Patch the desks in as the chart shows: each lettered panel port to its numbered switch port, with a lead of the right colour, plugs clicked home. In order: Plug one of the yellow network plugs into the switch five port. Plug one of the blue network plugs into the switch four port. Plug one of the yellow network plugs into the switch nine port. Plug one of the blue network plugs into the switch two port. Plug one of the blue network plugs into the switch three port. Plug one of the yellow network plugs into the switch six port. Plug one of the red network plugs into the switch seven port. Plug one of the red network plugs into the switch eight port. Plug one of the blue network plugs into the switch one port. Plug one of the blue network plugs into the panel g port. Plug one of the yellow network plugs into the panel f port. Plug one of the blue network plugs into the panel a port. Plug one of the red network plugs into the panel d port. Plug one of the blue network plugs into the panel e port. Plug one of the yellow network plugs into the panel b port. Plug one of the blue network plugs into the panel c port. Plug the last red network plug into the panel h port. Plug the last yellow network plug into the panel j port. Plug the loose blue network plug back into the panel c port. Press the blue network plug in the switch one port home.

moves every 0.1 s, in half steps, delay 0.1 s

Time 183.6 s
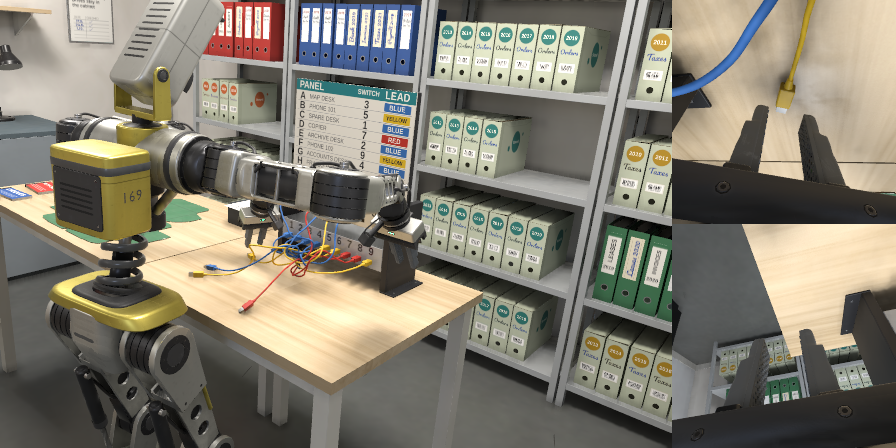C518 R545624561532587538423500564029e502564474 L443656663481592533413500451028e387576646

L500500500
L498502500
L497514504
L495528509500498500500e500512498
L493536511e505512495
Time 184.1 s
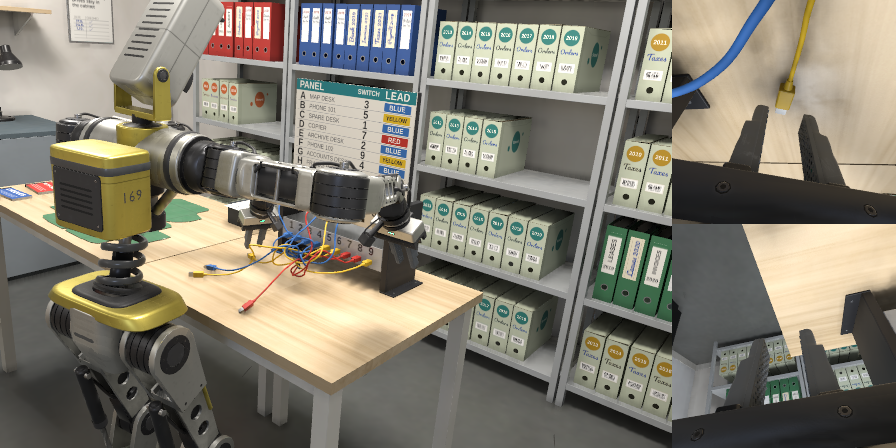C518 R545624561532587538423500564029e502564474 L442658663481592533413500451028e387577646

L493536511e501518496
L495530509
L497524504
hold
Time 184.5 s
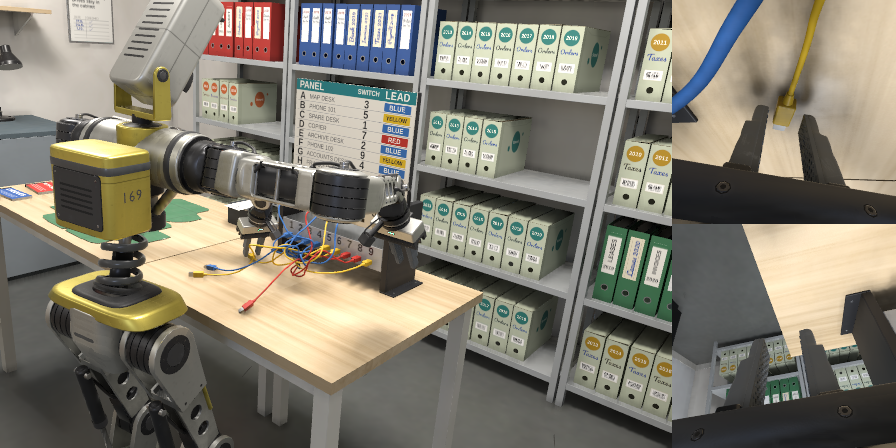C518 R545624561532587538423500564029e502564474 L441665665481592533413500450028e388580645

L500504500500500498471
hold
hold
hold
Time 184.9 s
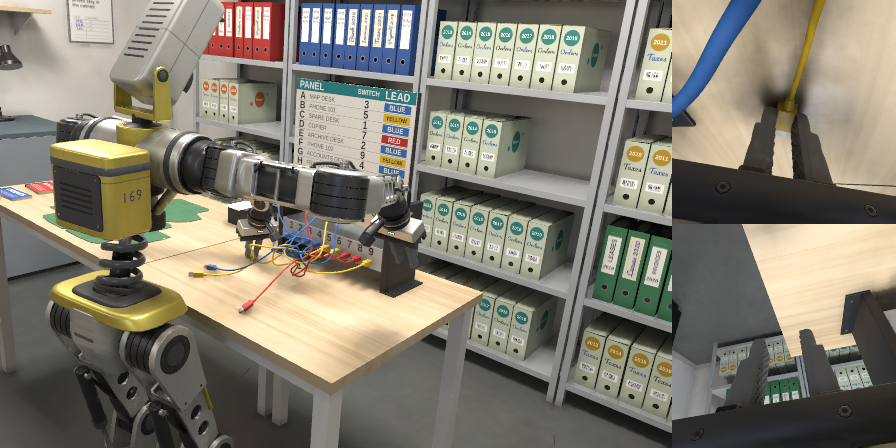C518 R545624561532587538423500564029e502564474 L441666665482593533413500450015e387581645

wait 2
L500496500
L503480496
L505460491
L507438489
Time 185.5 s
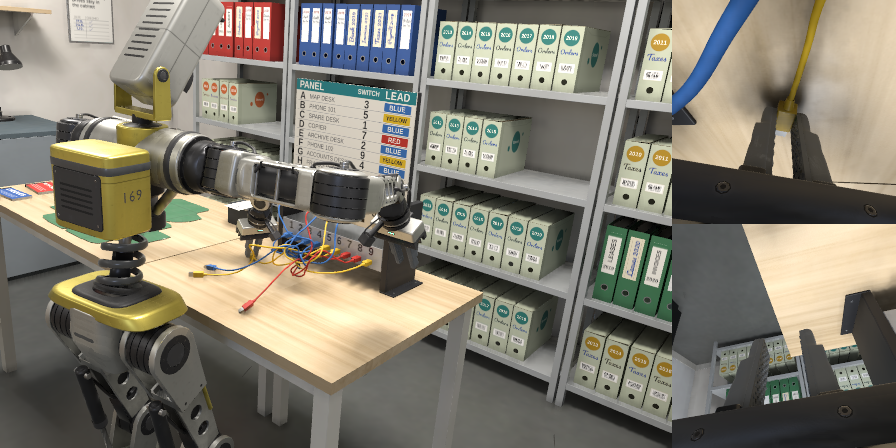C518 R545624561532587538423500564029e502564474 L441664665482593533413500450015e387580646

L507422489e499450506
Re500502500 L509412489
L507412489
L506412487498502502500
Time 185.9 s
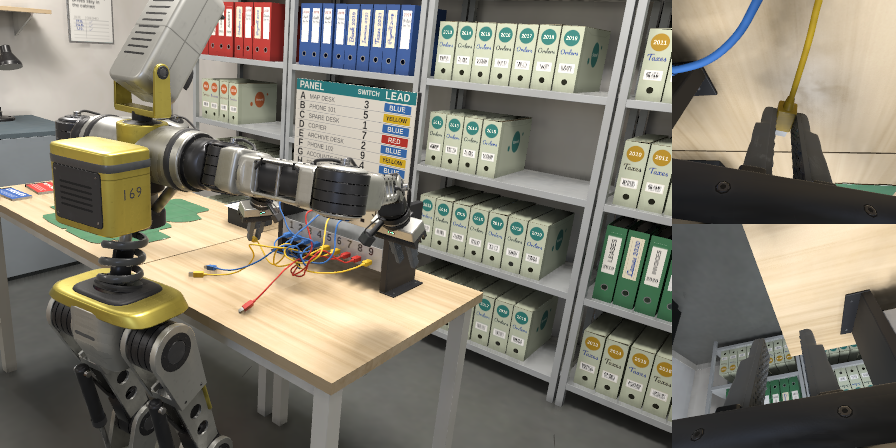C518 R545624561532587538423500564029e502563474 L443648663482593533413501450015e386571647

L510408487500508502500e498446498
L522424483502530502500e498450496
L536438479502556502500e498460496
L546454478504574501500e496466497
